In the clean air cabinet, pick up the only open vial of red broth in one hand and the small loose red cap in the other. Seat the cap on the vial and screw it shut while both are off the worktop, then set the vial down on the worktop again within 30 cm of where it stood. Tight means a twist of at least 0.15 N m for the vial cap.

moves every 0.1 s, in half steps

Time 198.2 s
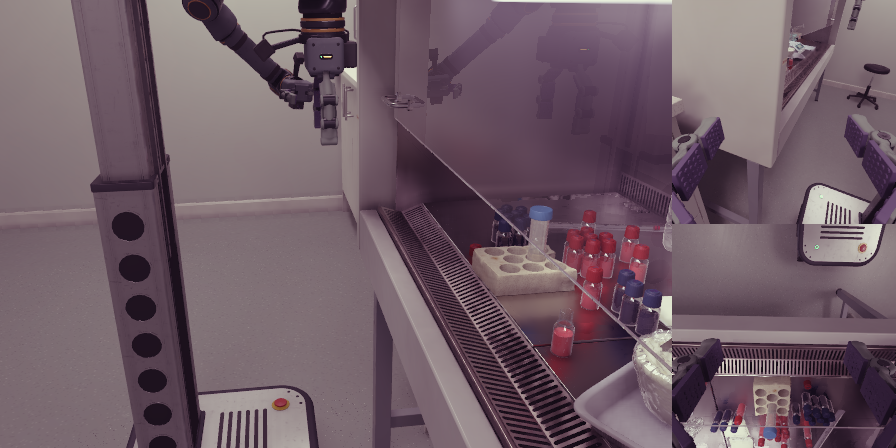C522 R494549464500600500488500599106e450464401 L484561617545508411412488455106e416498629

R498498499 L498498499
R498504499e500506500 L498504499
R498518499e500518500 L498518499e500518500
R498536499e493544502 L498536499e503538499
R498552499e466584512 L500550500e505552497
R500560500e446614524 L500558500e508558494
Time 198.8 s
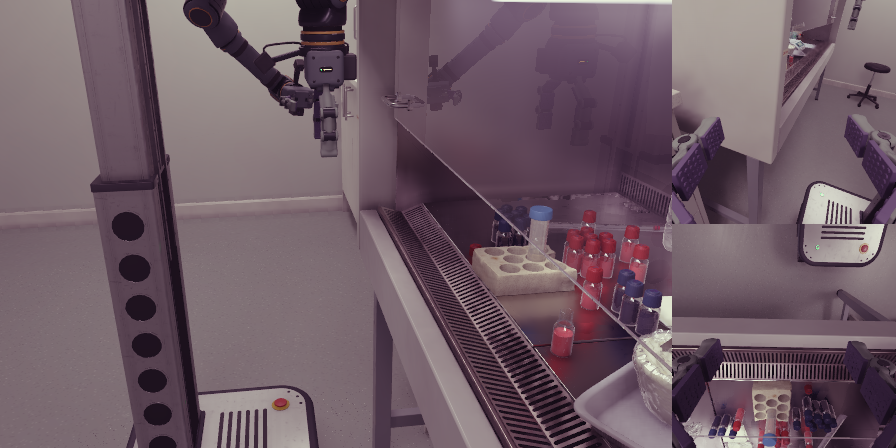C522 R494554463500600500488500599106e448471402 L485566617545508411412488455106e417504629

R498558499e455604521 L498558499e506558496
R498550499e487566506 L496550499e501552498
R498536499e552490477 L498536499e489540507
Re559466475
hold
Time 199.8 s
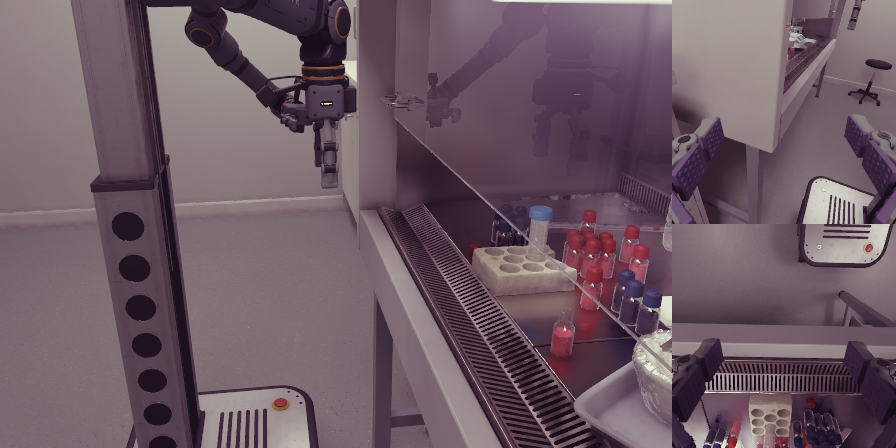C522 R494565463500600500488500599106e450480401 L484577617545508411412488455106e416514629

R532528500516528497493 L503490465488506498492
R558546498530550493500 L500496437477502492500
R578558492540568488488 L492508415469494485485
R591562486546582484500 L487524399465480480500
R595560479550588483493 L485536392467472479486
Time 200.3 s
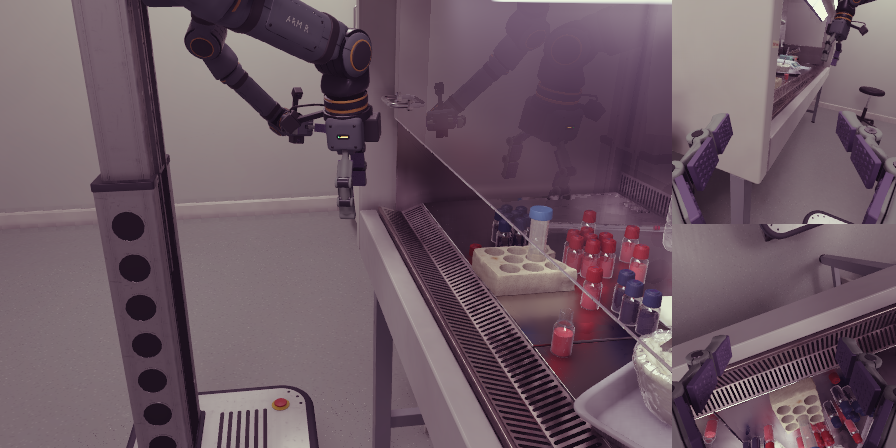C522 R507575463509597520526478594094e447484402 L484578603547489412412486455091e417522620

R587554474551590481500 L482542389473468480500
R578548469551590481494 L482542389480470483492
R564542466549590480500 L485538386485474487500
R551536466549590478494 L490532385489478490492
R535530470551590479500 L495528382492486493500
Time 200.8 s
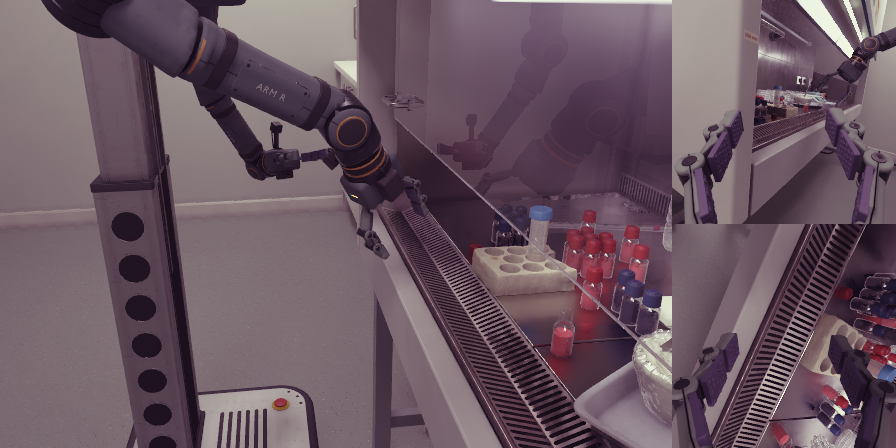C522 R524586456543582538571443542080e436495408 L481587577562468429423488438074e418531598

R523524474553588480494 L497522381497494497492
R513516479554588482500 L502516380501504498500
R510510482556586483494 L504510381504512499492
R515504482557584481500 L509508383511522499500
R520502479555582480495 L514508389517532499492
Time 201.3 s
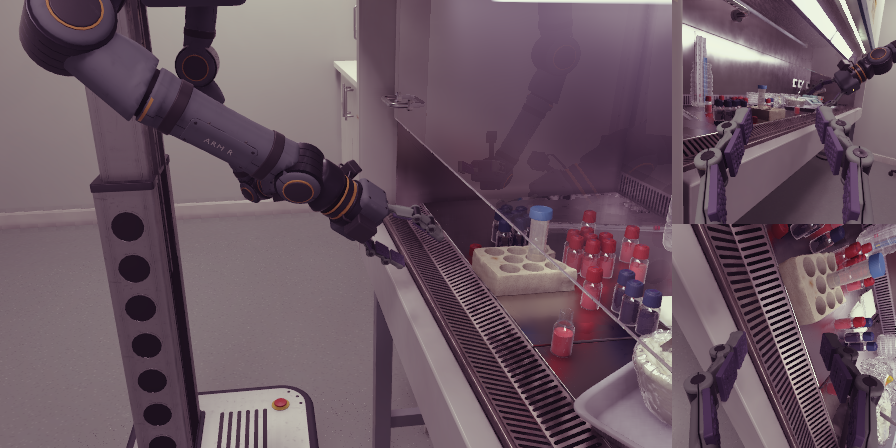C522 R528589451576558527564432465069e422507421 L482590550560467427421490439060e419534584

R525502470555582480500 L518514407531542502500
R529504463558582479494 L522520427543550504493
R532506456558582477500 L525530462553550505500
R531512451558582477494 L528534492557544506497
R528522446556582477500 L525532515551530504500
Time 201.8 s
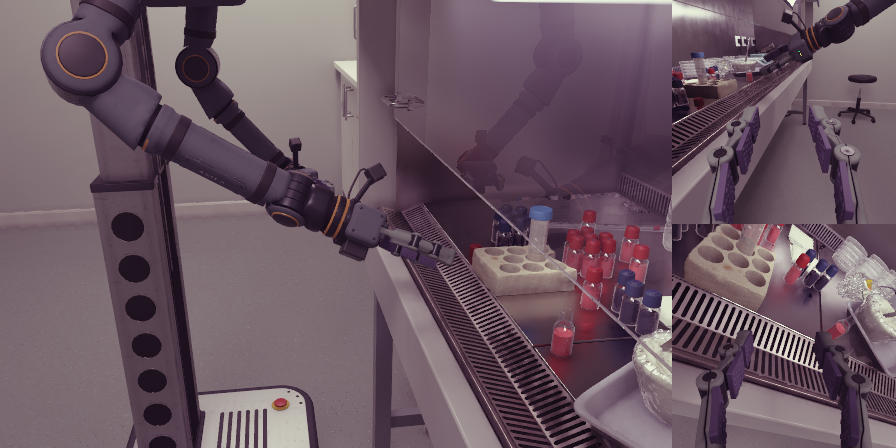C522 R535591442592539494513455412055e418519438 L487595535531494405405502469046e420534581

R527530446557582475494 L519522519539518502500
R526538447552578475500 L510512514523508501500
R531540451547570478493
R549538449535554482500
R570530447521534486495 L499498502
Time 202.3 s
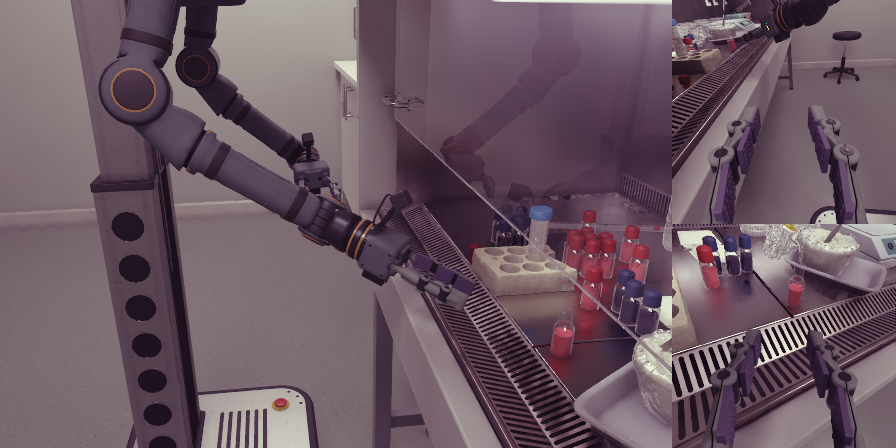C522 R542599431584533457456495410043e431530453 L490598537523512404403506477046e420534583

R582520445509518491500
R582510449
R563504462
R540498475
R519498487
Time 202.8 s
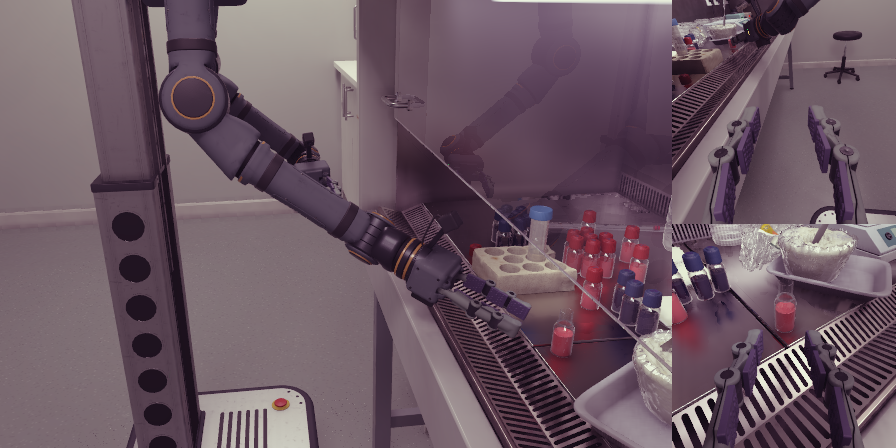C522 R558602421582531452449501414040e449533453 L490598537524512404403505477046e420534583

R506496494
R501496498498500499500
hold
R499498502
hold
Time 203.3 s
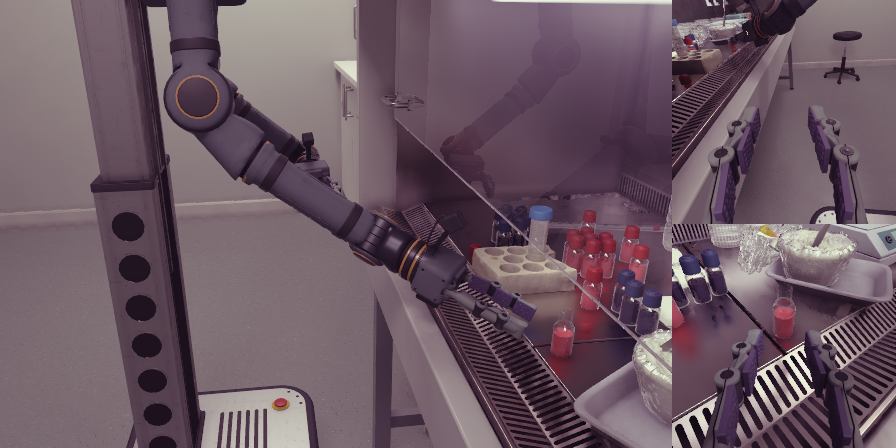C522 R559602420582531452449500414040e450533453 L490598537524512404403506477046e420534583

hold
hold
R496496501
L496498501
hold
hold
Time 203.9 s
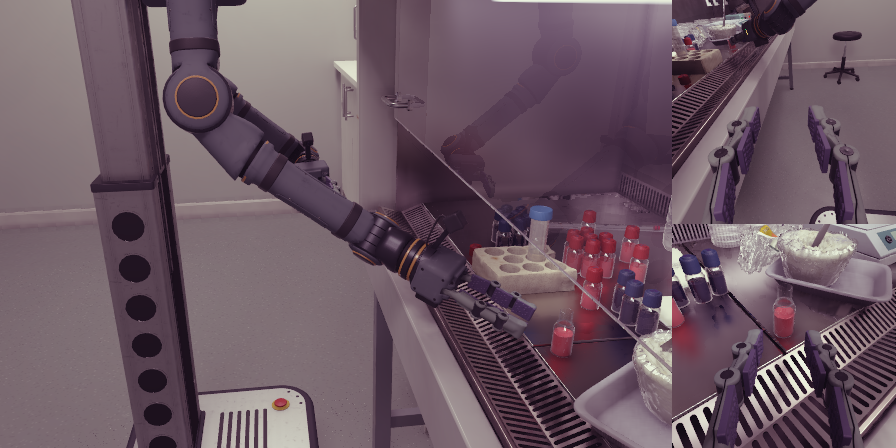C522 R559602420582531452449500414040e450533453 L490598537524512404403506477046e419534583

hold
R505498497
R513498494
R523498487
R531498483500500500497
R539498479
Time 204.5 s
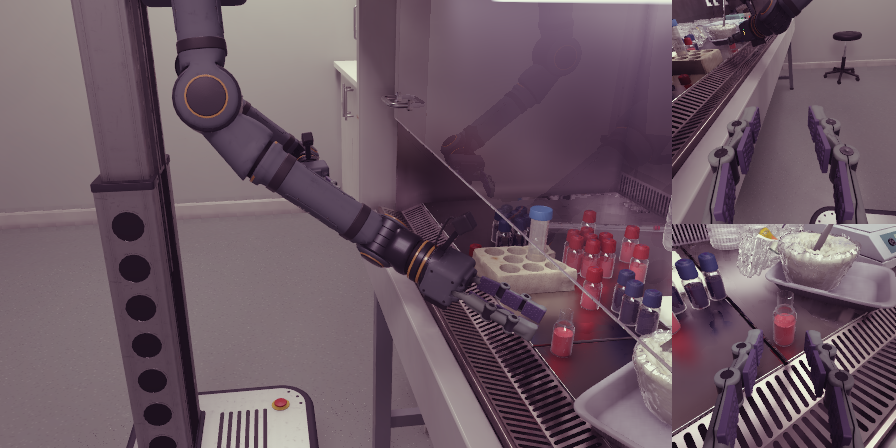C522 R563602418582531452449500414040e454533453 L490598537524512404403506477046e419534583

R539498479500500500497
R534500480
R530500480
R521500486
R516498490502500501477
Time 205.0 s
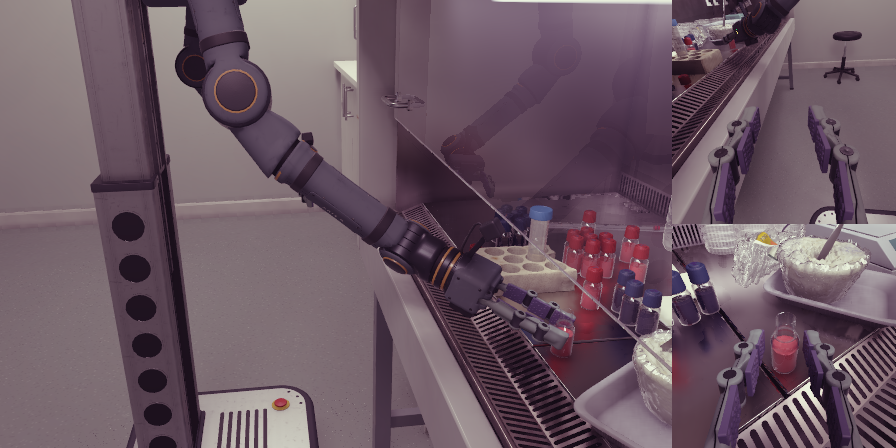C522 R571603413582530452449500414037e464531452 L490598537524512404403506477046e419534583

hold
hold
hold
hold
R495494503
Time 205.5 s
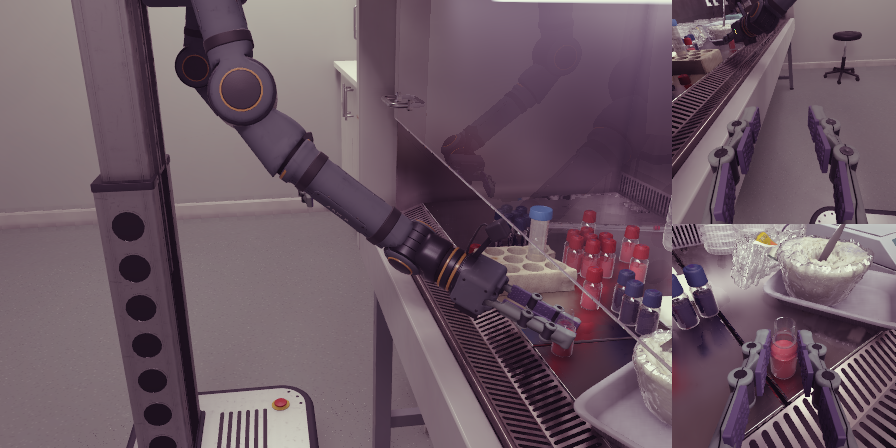C522 R572603413582531452449500414024e466531452 L490598537524512404403506477046e419534583

R489490507
R471486518
R450484530
R428486546500498500500
R415486558504494499500
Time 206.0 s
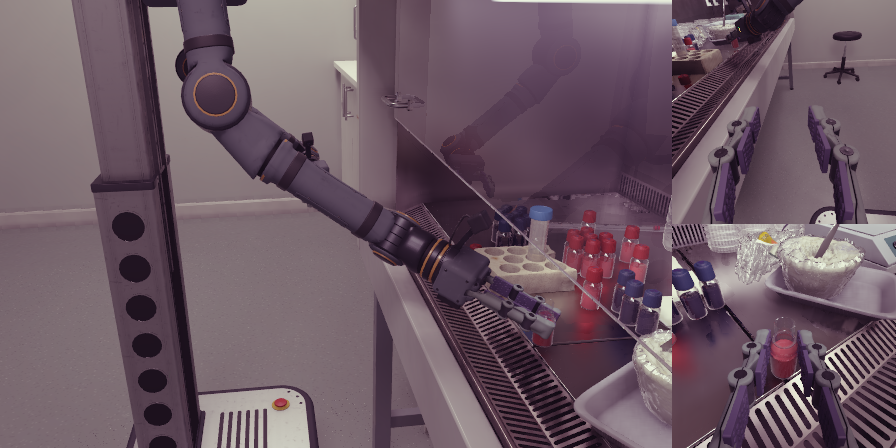C522 R565601417582532452449500414024e454532452 L490598537524512404403506477046e419534583

R417486573512486502500
R423484586522476505500
R434482604527466507500
R439482615531460508500
R443484622533458509500
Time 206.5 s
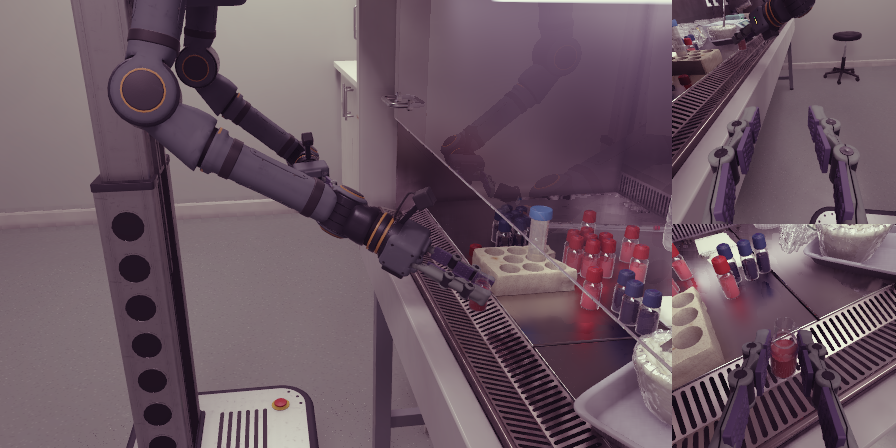C522 R548598437587542473465512407024e431529449 L490598537524512404403506477046e420534583

R442486624531456508500
R440488623530456506500
R438492623528456503500
R435494620529458501500
R429498618527458501500
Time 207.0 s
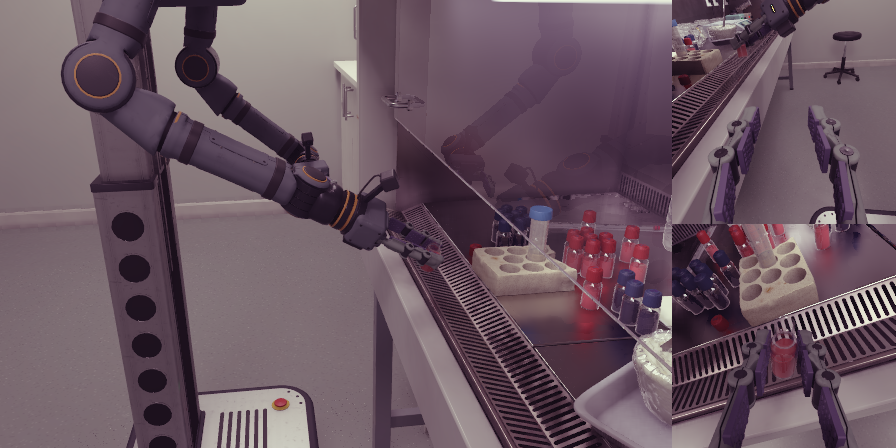C522 R534596464587548511494533406024e417524449 L490598537524512404403506477046e420534583

R426498615527460496500
R423500611526460492500
R420500608523462487500
R416502607522464484500
R410504605520466479500
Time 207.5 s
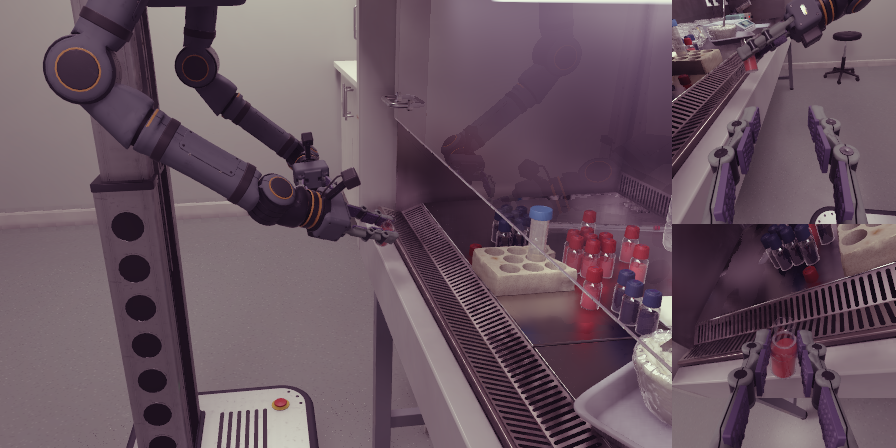C522 R517596489582537543523548415024e409522457 L490598537524512404403506477046e419534583

R409502603520470473500
R408498598517476468500
R410494592514482465500
R424492576510488470500
R444492555506494475500
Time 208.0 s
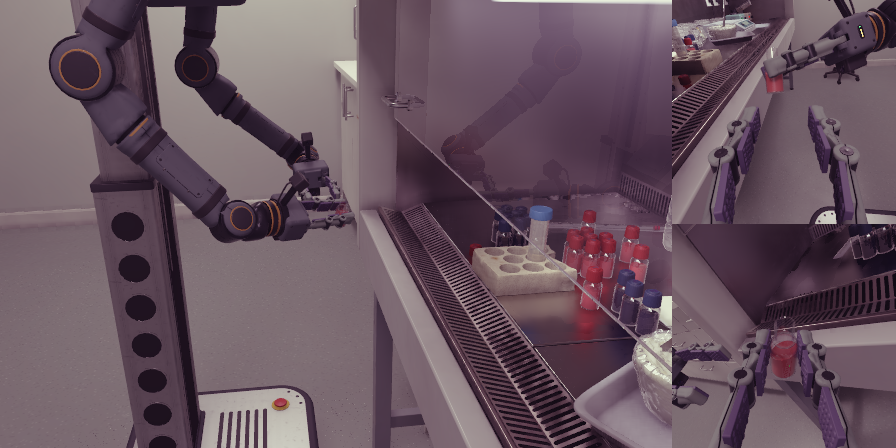C522 R497596510580513559547549426024e406522470 L490598537524512404403506477046e419534583

R468494532
hold
hold
hold
hold
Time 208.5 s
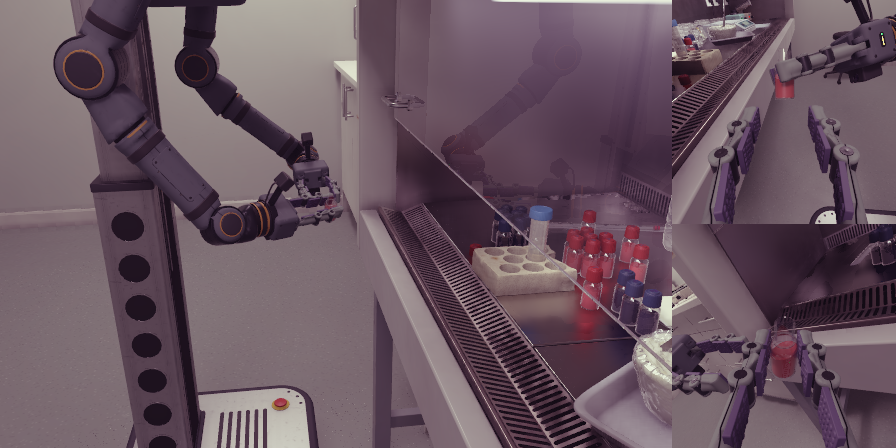C522 R494595514579507560551547428024e406522473 L490598537524512404403506477046e419534583

hold
hold
R500500500
hold
hold
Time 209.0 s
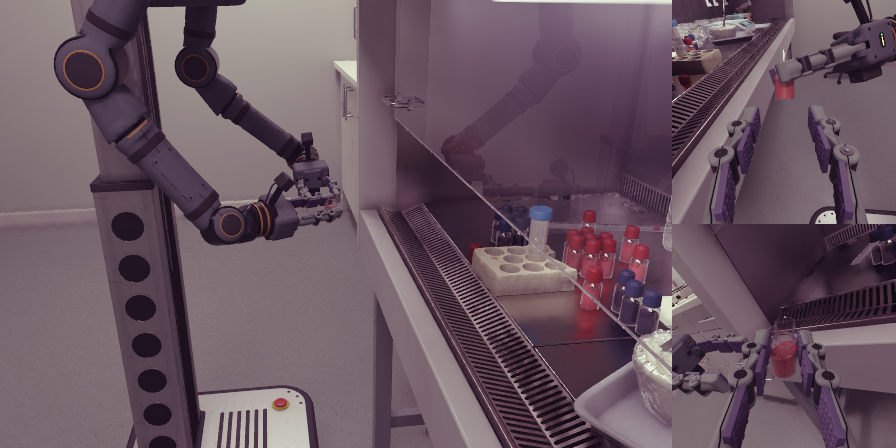C522 R494595514579507560551547428024e406522473 L490598537524512404403506477046e419534583

R500500500
hold
hold
L503500486500500500497
L506500468500500500493
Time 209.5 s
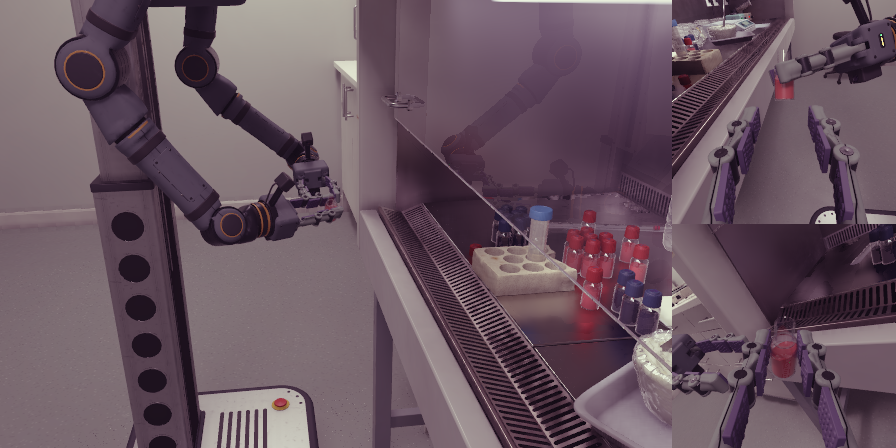C522 R494595514579507560551547428024e406522473 L490598537524512404403506477046e420534583

L513502447
L516504434500500500493
L516504432
L514504439
L510504457
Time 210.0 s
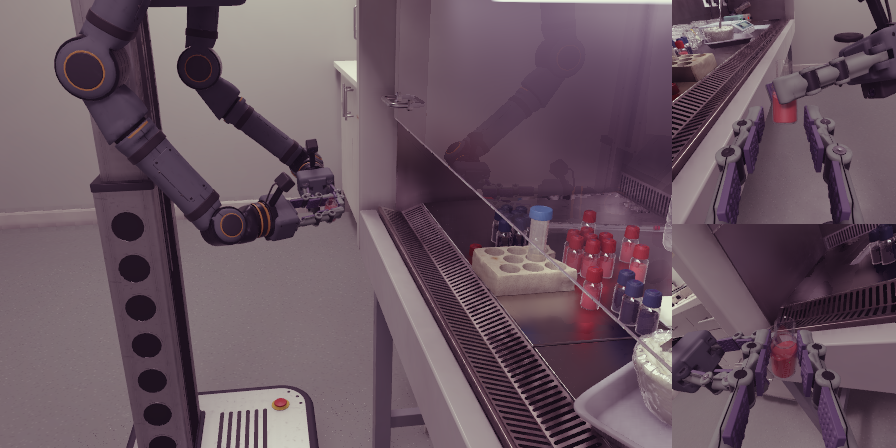C522 R494595514579507560551547428024e406522473 L493599524524512404403506477038e423534574

L508502471
L503500486
hold
L498500499
L498500499500500500476
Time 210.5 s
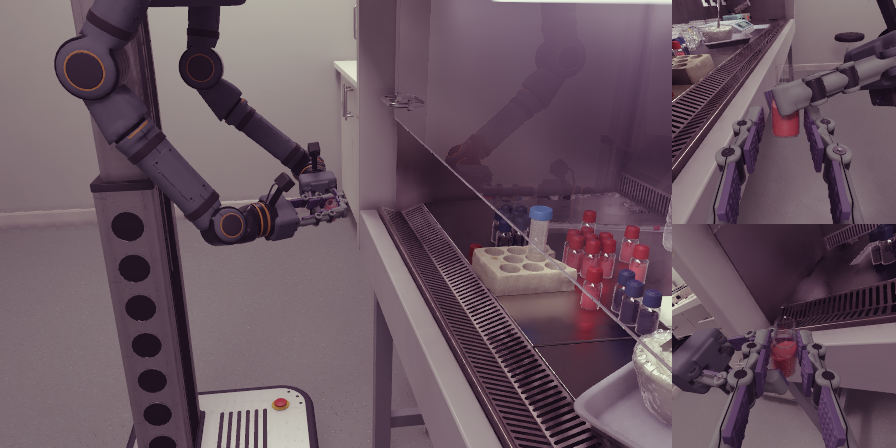C522 R494595514579507560551547428024e406522473 L494599520524512404403506477038e424534572

hold
hold
hold
hold
hold
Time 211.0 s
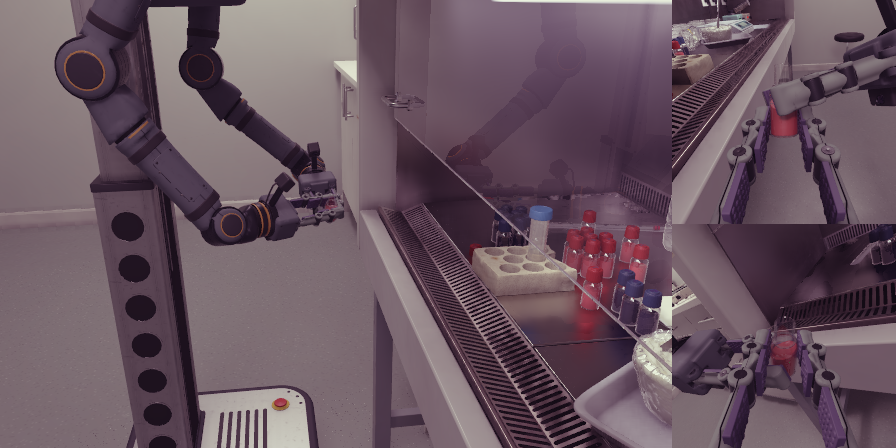C522 R494595514579507560551547428024e406522473 L494600520524512404403506477025e424534572

hold
hold
hold
hold
L502500501
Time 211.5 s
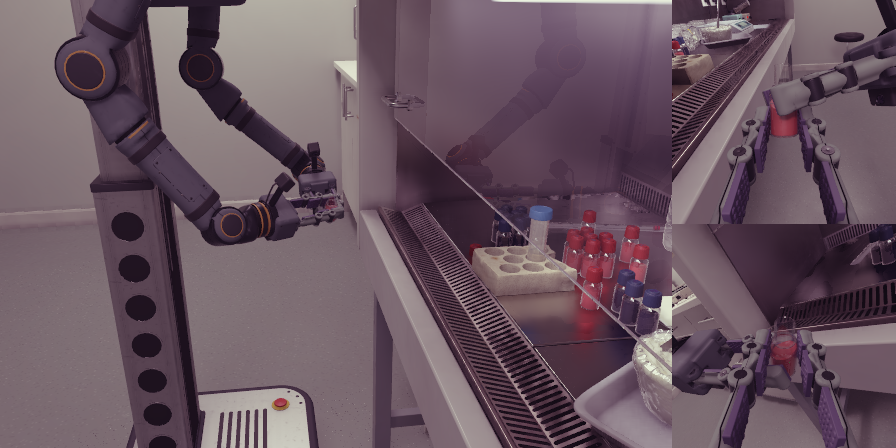C522 R494595514579507560551547428024e406522473 L494600520523512404403506477025e424534572

hold
hold
hold
R498498499500498500515
hold
